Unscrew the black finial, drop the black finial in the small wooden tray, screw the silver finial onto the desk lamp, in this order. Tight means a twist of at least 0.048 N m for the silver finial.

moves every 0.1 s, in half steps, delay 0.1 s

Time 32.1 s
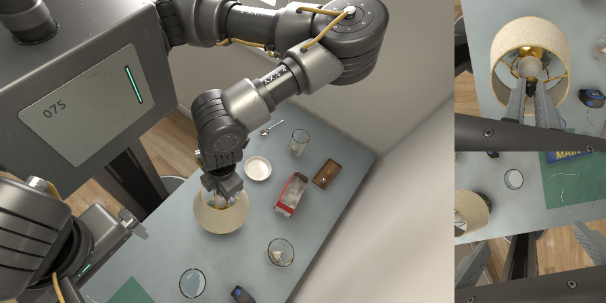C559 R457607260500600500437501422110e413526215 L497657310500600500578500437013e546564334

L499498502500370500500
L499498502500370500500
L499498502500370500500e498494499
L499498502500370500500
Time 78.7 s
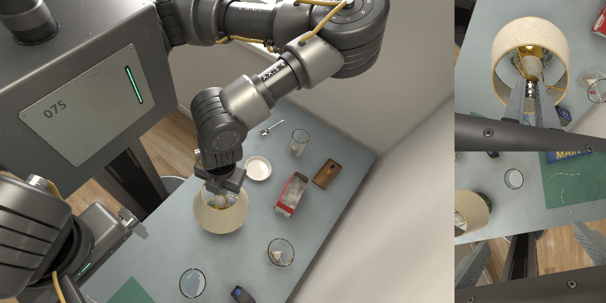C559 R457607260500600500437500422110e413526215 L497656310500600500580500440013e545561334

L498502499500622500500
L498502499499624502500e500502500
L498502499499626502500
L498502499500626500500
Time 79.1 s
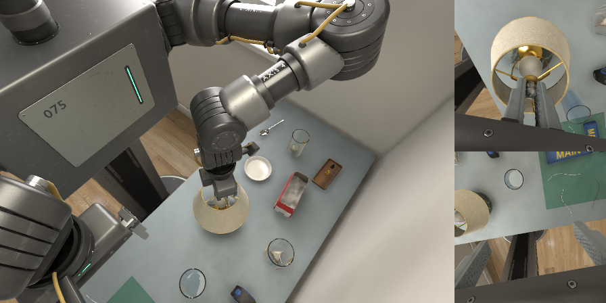C559 R457607260500600500437501422110e413526215 L497656310500600500508500400013e545561334

L500502500500624500500
L500502500500622500500e502506501
L500502500500614500500
L500502500500574500500
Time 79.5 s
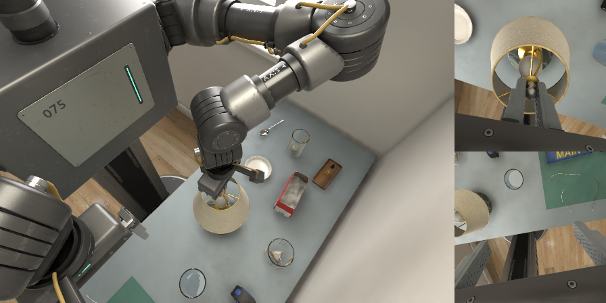C559 R457607260500600500437501422110e413526215 L497656310500600500426500432013e546562334

L500502500502532501500
hold
L500502500500500500500
hold
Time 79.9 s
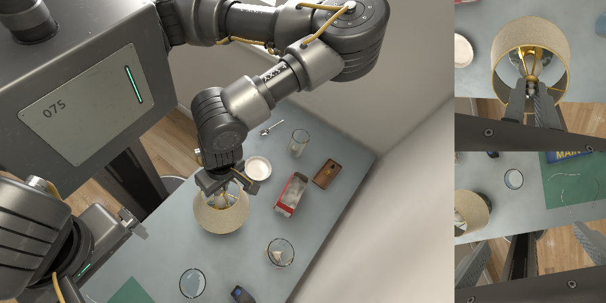C559 R457607260500600500437501422110e413526215 L497657310500600500422500437013e546562334

hold
L500502500500500500515
L500502500500500500508
hold
hold
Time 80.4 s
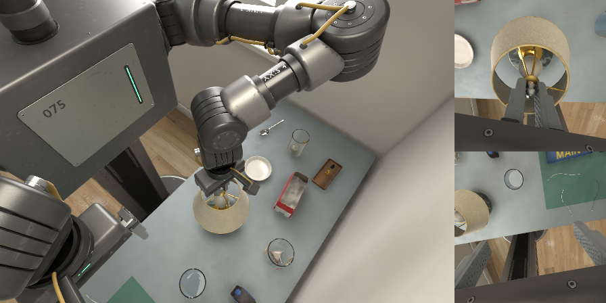C559 R457607260500600500437501422110e413526215 L497657310500600500422500438021e546562334

hold
hold
L500500500500472500500e497492501
L500500500500424500500
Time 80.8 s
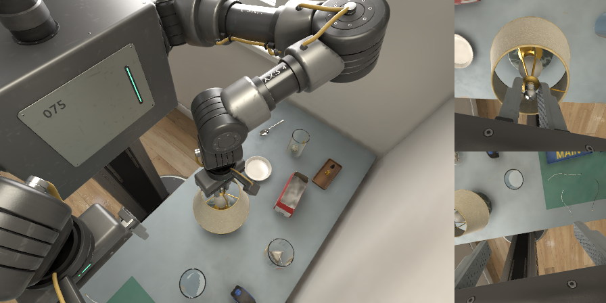C559 R457607260500600500437501422110e413526215 L497657310500600500426500433021e546562334

L500500500500386500500
L498498499500372500500
L500500500500370500500e498496499
L500500500500370500500
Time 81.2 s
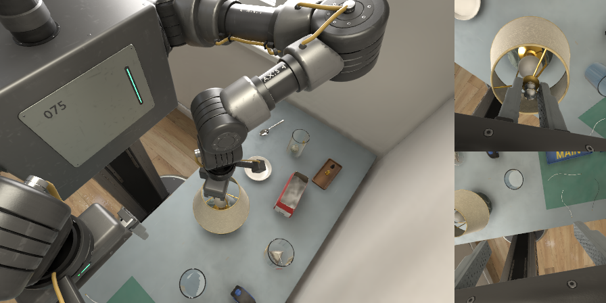C559 R457607260500600500437501422110e413526215 L497657310500600500498500400021e546562334

L500500500500368500500
L500500500500370500500
L500500500500370500500e498494499
L500498500500370500500
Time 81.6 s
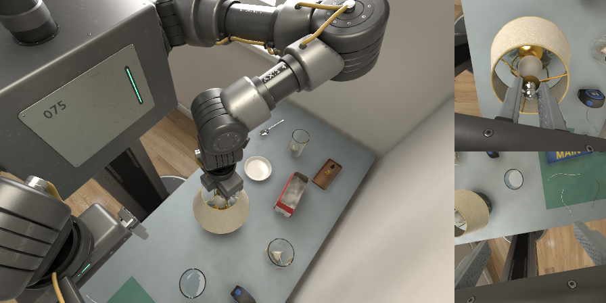C559 R457607260500600500437501422110e413526215 L497657310500600500577500436021e546561334

L500498500500370500500
L500500500500370500500
L500500500501370498500e497494498
L500500500501370498500
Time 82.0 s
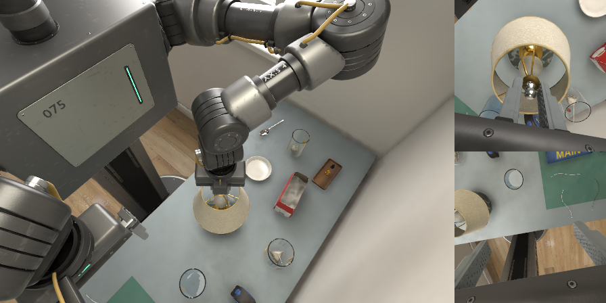C559 R457607260500600500437501422110e413526215 L497657310500600500598500521021e546561334

L500500500500370500500
L499500502500370500500
L501500503500370500500e498496499
L502500501500370500500
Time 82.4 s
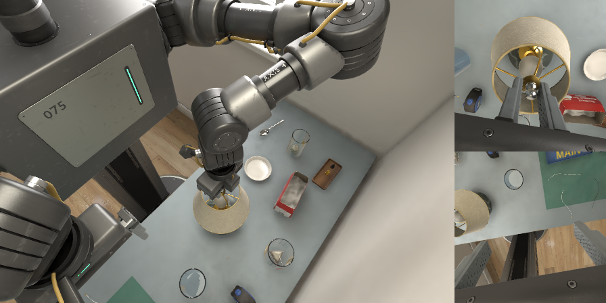C559 R457607260500600500437501422110e413526215 L497657310500600500534500594021e545561334

L500500500500370500500
L498500499500370500500
L500498500501370498500e497492498
L500498500500370500500
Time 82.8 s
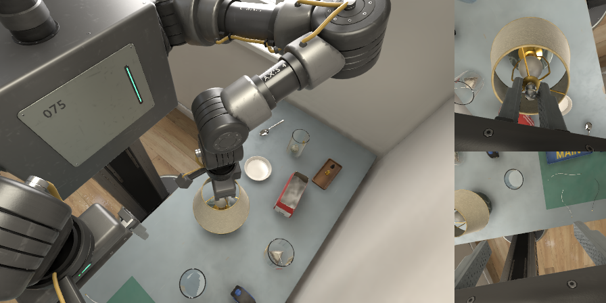C559 R457607260500600500437501422110e413526215 L497657310500600500457500590021e545560334

L500500500500398500496
L500500500500446500500
hold
L500500500500498500496
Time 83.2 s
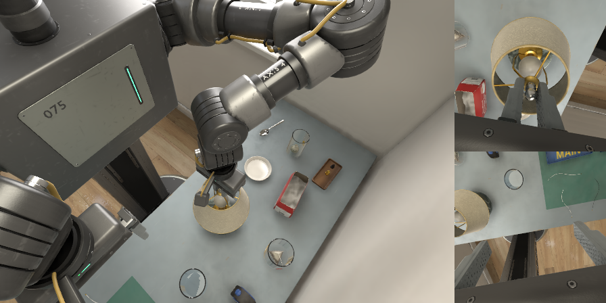C559 R457607260500600500437501422110e413526215 L497657310500600500421500562017e545560334

hold
L501500498500500500496
hold
hold
L501500498500528500500
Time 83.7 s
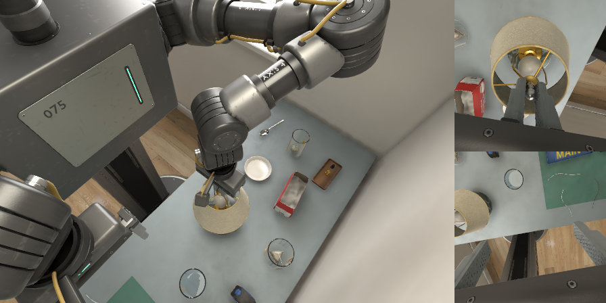C559 R457607260500600500437501422110e413526215 L497657310500600500422500562013e545560334

L501500498500574500500e500496500
L501500498500614500500
L501500498500630500500
L501500498500632500500
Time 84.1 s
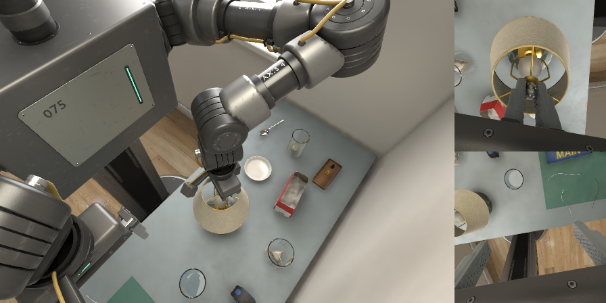C559 R457607260500600500437501422110e413526215 L497657310500600500474500597013e545560334

L501500498500632500500e500496500
L501500498500632500500
L501500498500632500500
L501500498500632500500
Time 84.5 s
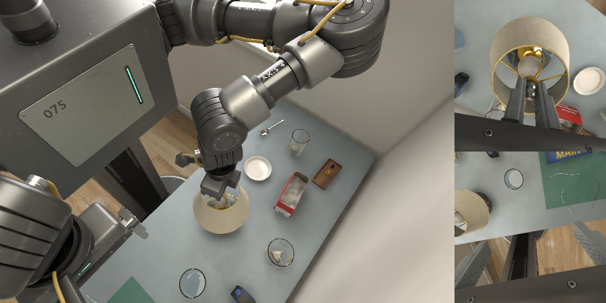C559 R457607260500600500437501422110e413526215 L497657310500600501568499573013e545560334

L501500498499632502500e501498503
L501500498499630502500
L501500498500630500500
L501500498498632499500
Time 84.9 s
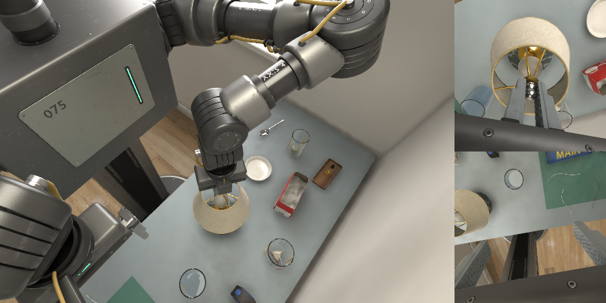C559 R457607260500600500437501422110e413526215 L497657310500600501600500504013e545560334

L501500498500632500500
L501500498499630502500e501498503
L501500498499630502500
L501500498500632500500
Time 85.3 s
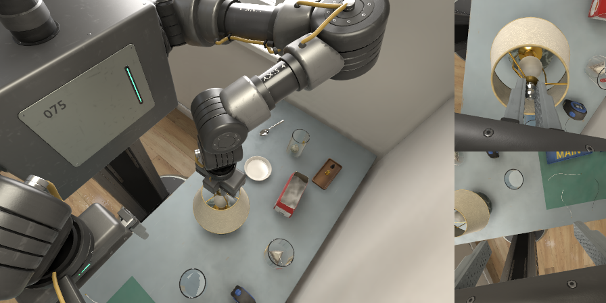C559 R457607260500600500437501422110e413526215 L497657310500600500555500417013e546561334

L501500498500630500500
L501500498500628500500
L501500498499630502500e501500503
L501500498500632500500
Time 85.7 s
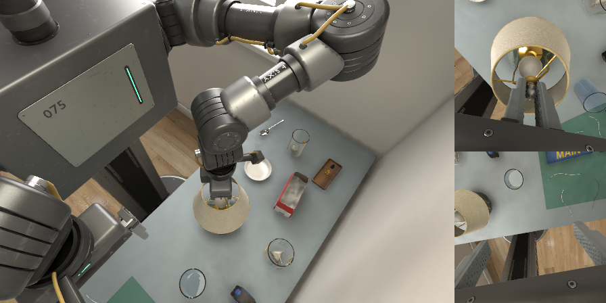C559 R457607260500600500437501422110e413526215 L497657310500600500481500402013e546562334

L501500498500632500500
L501500498500604500500
L501500498500556500500
hold
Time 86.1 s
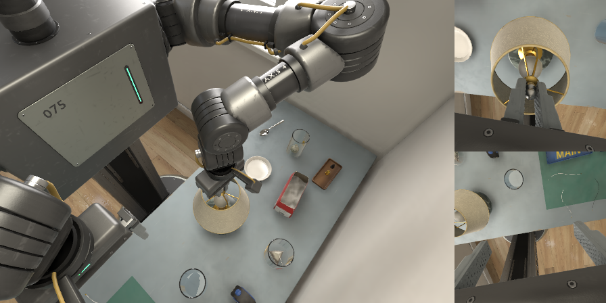C559 R457607260500600500437501422110e413526215 L497657310500600500422500437013e546562335

hold
hold
L501500498500498500514
L501500498498498499508
hold
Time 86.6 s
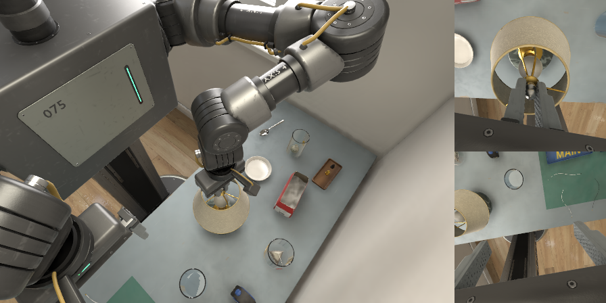C559 R457607260500600500437501422110e413526215 L497657310500600500422500437022e546562335

L499500502500500500500
hold
hold
L500500500500474500500
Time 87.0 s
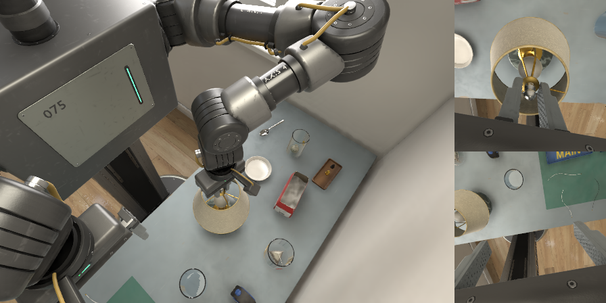C559 R457607260500600500437501422110e413526215 L497657310500600500423500436021e546562335

L500500500500426500500e498496499
L500500500500386500500
L500500500500372500500e497490501
L500500500500370500500
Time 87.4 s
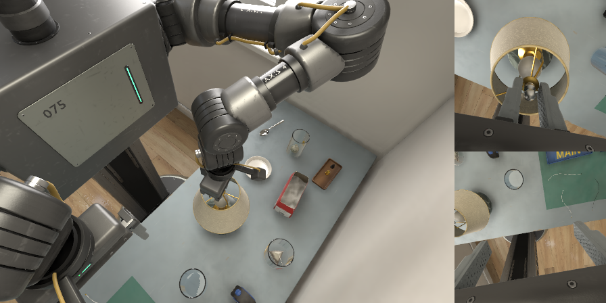C559 R457607260500600500437501422110e413526215 L497657310500600500477500403021e546562334

L500498500500370500500
L500498500500368500500
L500500500500370500500
L500500500500372500500e497496498
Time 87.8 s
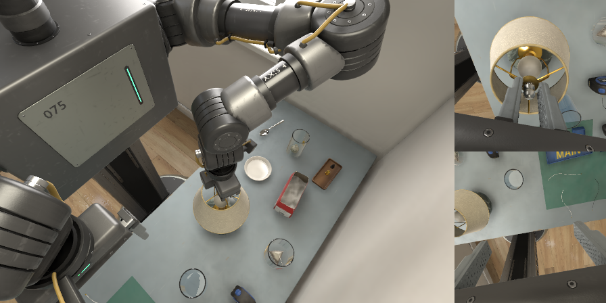C559 R457607260500600500437501422110e413526215 L497657310500600500561500421021e546562335

L500500500500370500500
L500498500500370500500
L499500502500370500500
L499500502501370498500e496494495
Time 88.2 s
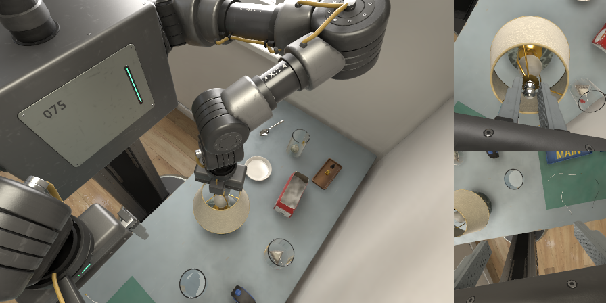C559 R457607260500600500437501422110e413526215 L497657310500600500600500499021e546561335

L500500500501372498500
L500498500500368500500
L500500500500368500500e499496502
L500500500500368500500
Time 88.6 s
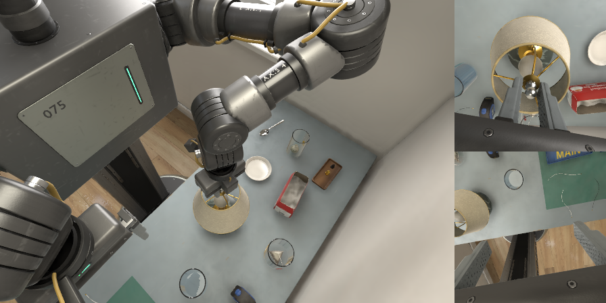C559 R457607260500600500437501422110e413526215 L497657310500600500563500578021e546560335

L500500500500372500500
L499498502500370500500
L499500502500370500500e498496499
L500500500500372500500
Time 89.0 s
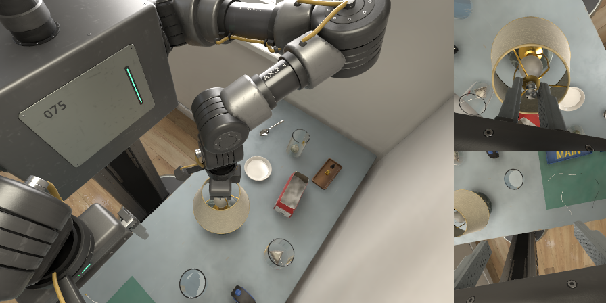C559 R457607260500600500437501422110e413526215 L497657310500600500479500598021e545560335

L500500500500370500500
L500500500500394500496
L500500500500444500500
hold
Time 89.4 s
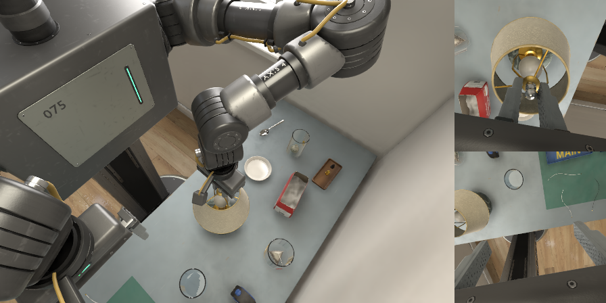C559 R457607260500600500437501422110e413526215 L497657310500600500422500562017e545560335

L500500500500498500496
hold
L501500498500500500496
hold
hold
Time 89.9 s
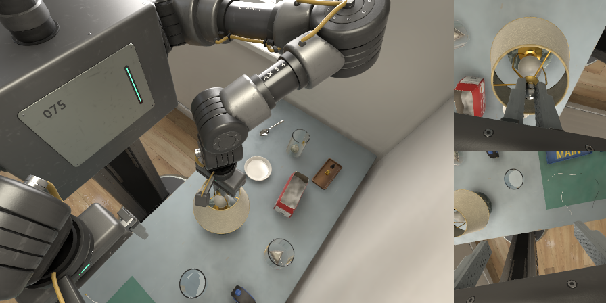C559 R457607260500600500437501422110e413526215 L497657310500600500421500561013e545560334

L501500498500528500500
L501500498500576500500e498494499
L501500498500614500500
L501500498500628500500
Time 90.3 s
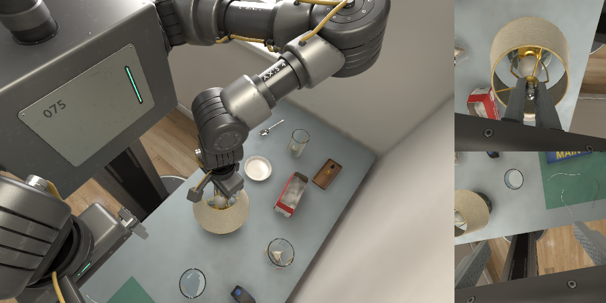C559 R457607260500600500437501422110e413526215 L497657310500600500454500589013e545560334

L501500498500630500500
L501500498500632500500e498498499
L501500498500630500500
L501500498498632499500
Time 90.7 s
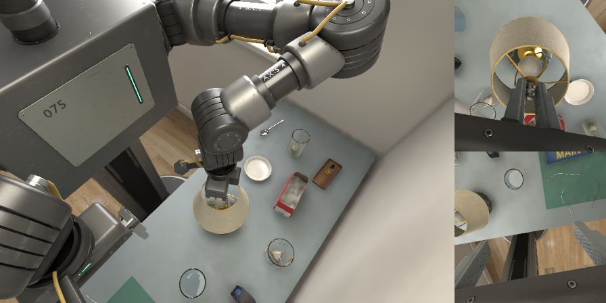C559 R457607260500600500437500422110e413526215 L497657310500600501550499587013e545560334

L501500498498630499500
L501500498500632500500e503502499
L501500498500630500500
L501500498500632500500e502498501
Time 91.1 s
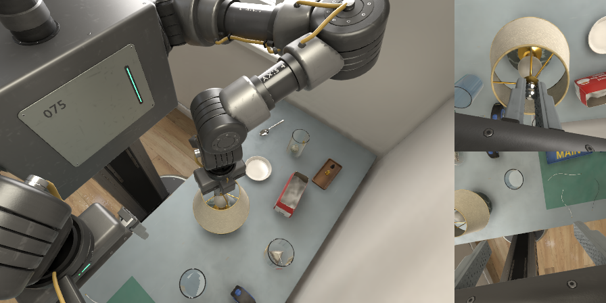C559 R457607260500600500437501422110e413526215 L497657310500600500599499515013e545561334

L501500498499632502500
L501500498499630502500
L501500498500628500500e500498500
L501500498500630500500
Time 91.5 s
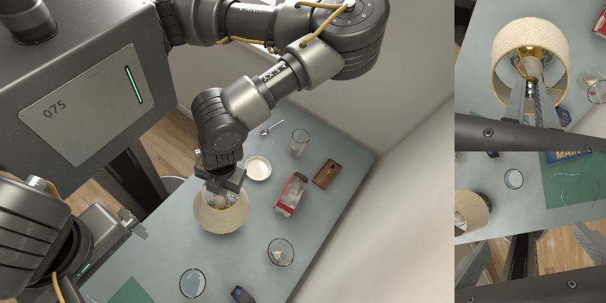C559 R457607260500600500437501422110e413526215 L497657310500600500580500440013e546561334

L501500498500630500500
L501500498500632500500e502502501
L501500498500630500500
L501500498500628500500
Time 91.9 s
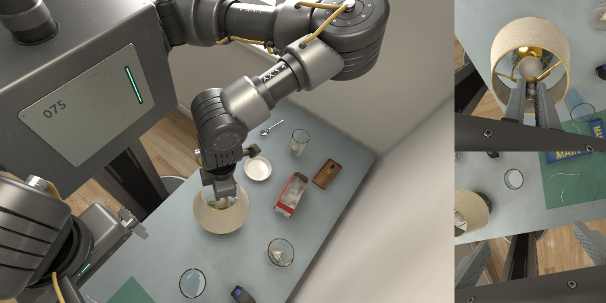C559 R457607260500600500437501422110e413526215 L497657310500600500491500400013e546561334

L501500498500628500500e502500501
L501500498500630500500
L501500498500604500500
L501500498500558500500
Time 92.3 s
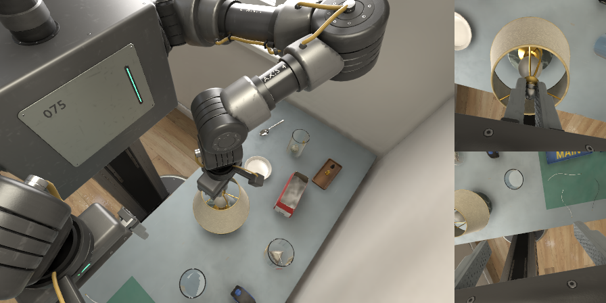C559 R457607260500600500437501422110e413526215 L497657310500600500427500431013e546562334

hold
hold
hold
L501500498500498500515
L501500498500498500508
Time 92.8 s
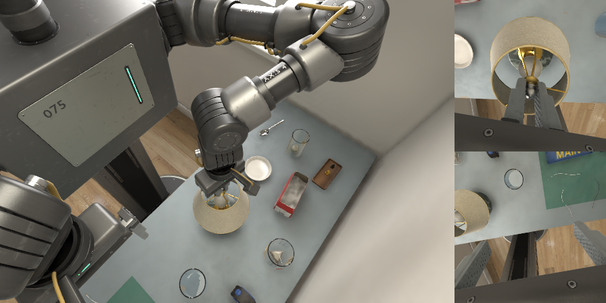C559 R457607260500600500437501422110e413526215 L497657310500600500422500438016e546562334

hold
L499500502500500500496
L499500502500500500497
hold
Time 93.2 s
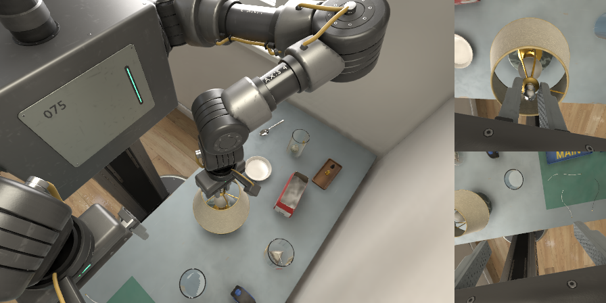C559 R457607260500600500437501422110e413526215 L497657310500600500422500437023e546562335

L500500500500472500500
L500500500500426500500e498494499
L500500500500388500500
L500500500500374500500
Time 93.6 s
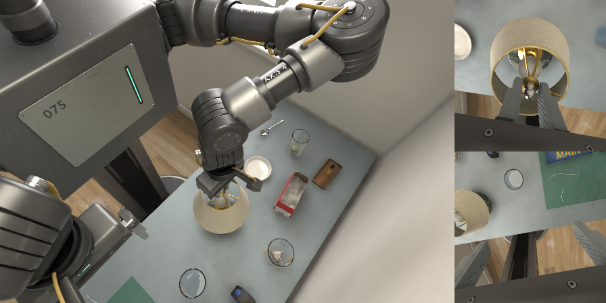C559 R457607260500600500437501422110e413526215 L497657310500600500455500411021e546562334

L500500500500370500500e497494501
L500498500500370500500
L500498500500370500500
L499500502500368500500
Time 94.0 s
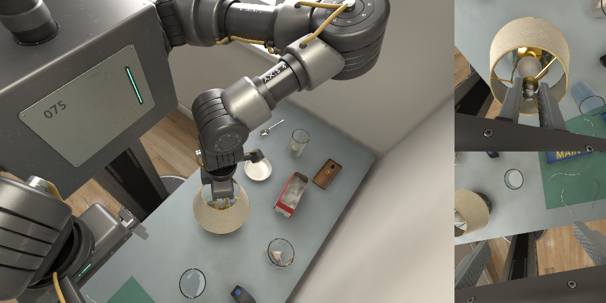C559 R457607260500600500437501422110e413526215 L497657309500600500532500405021e546561335

L499502502500370500500
L500500500500370500500e497494498
L500498500500372500500
L500498500500372500500
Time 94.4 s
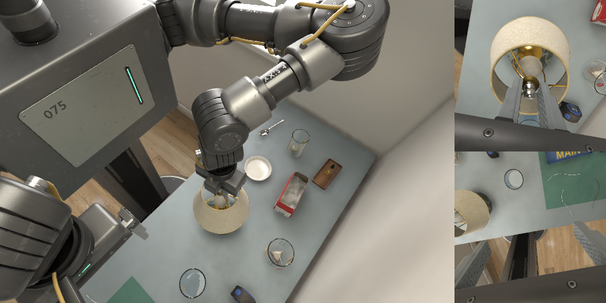C559 R457607260500600500437501422110e413526215 L497657309500600500597500477021e546560335

L499500502501370498500
L500500500501368498500e497496496
L500500500500370500500
L500500500500372500500
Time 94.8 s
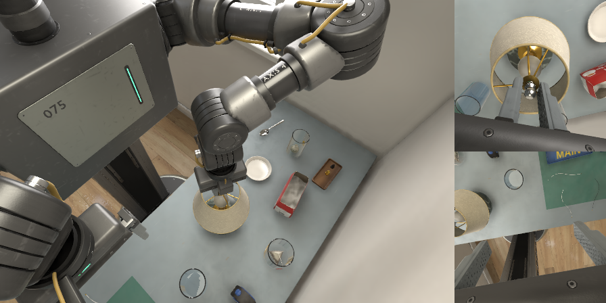C559 R457607260500600500437501422110e413526215 L497657309500600500579500562021e545560334

L499500502500370500500e498498499
L500500500500370500500
L500500500500370500500
L500500500500372500500e497496501
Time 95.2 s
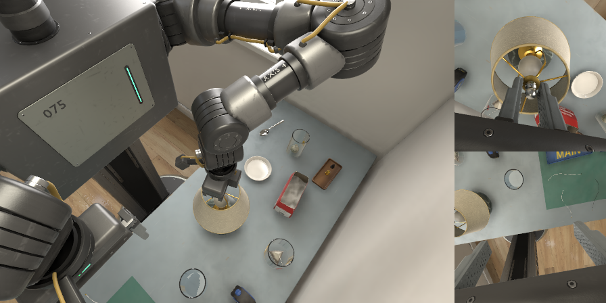C559 R457607260500600500437501422110e413526215 L497657310500600500501500600021e546561335

L500500500500370500500
L500500500500370500500
L498500499500396500496
L500500500500444500500
